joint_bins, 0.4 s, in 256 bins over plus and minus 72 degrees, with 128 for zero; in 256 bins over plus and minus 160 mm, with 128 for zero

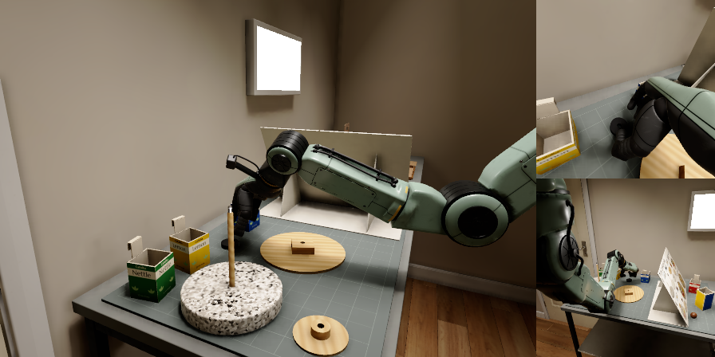R joints -34 35 76 -25 -78 70, 736 356 52, 19 32 -93, 86 -52 0, 31, tips 22 22 130, 21 91 132, 8 53 89, -14 48 79. Torso joints 581. Base. Camera 123 780 375, 73 -64 -26, -66 -75 0

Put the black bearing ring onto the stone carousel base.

128 128 125 128 131 129 69 128 128 128 128 128 128 128 128 128 128 128 128 128 128 128 128
